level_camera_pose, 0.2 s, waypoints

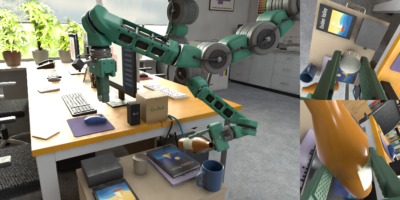R 176 450 825, -95 27 -16, -31 -90 30, 58. L -152 218 698, 0 100 0, -53 0 85, 31. Base. Camera 1193, 0 29 96, 100 0 0
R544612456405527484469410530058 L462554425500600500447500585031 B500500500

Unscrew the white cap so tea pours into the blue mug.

R544614457405526485470408527049 L462554425500600500447500585000
